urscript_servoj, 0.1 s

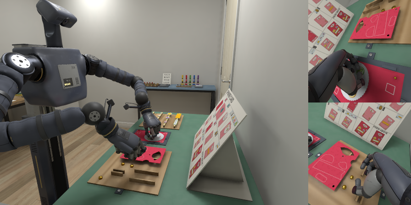R joints 38 52 -45 109 60 -62 39, 521 -183 59, -16 32 -93, 97 20 -9, 17, tips 17 25 106, 17 70 107, 7 44 75, -10 40 66, -21 39 60. L joints 57 43 -82 108 43 -51 34, 503 85 -1, 0 0 -100, -77 63 0, 0, tips 18 -36 104, 19 -58 106, 7 -44 68, -10 -41 60, -21 -40 54. Torso joints 677. Camera 798 -727 412, -31 92 -24, 95 31 -2
servoj([0.6570, 0.9027, -0.7914, 1.8963, 1.0392, -1.0782, 0.6753]) # right
rq_move(210) # right
set_thumb([0.017, 0.025, 0.106]) # right
set_index([0.017, 0.070, 0.107]) # right
set_middle([0.007, 0.044, 0.075]) # right
set_ring([-0.010, 0.040, 0.066]) # right
set_little([-0.021, 0.039, 0.060]) # right
servoj([1.0018, 0.7434, -1.4315, 1.8849, 0.7547, -0.8959, 0.5907]) # left
rq_move(255) # left
set_thumb([0.018, -0.036, 0.104]) # left
set_index([0.019, -0.058, 0.106]) # left
set_middle([0.007, -0.044, 0.068]) # left
set_ring([-0.010, -0.041, 0.060]) # left
set_little([-0.021, -0.040, 0.054]) # left
set_torso([0.677])

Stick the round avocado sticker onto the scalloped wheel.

servoj([0.6569, 0.9038, -0.7910, 1.8978, 1.0395, -1.0782, 0.6759]) # right
rq_move(209) # right
set_thumb([0.018, 0.024, 0.106]) # right
set_index([0.017, 0.069, 0.107]) # right
servoj([1.0224, 0.7496, -1.4203, 1.9058, 0.7780, -0.9221, 0.5892]) # left
rq_move(247) # left
set_thumb([0.018, -0.033, 0.106]) # left
set_index([0.018, -0.061, 0.108]) # left
set_middle([0.007, -0.044, 0.072]) # left
set_ring([-0.010, -0.041, 0.063]) # left
set_little([-0.021, -0.039, 0.057]) # left
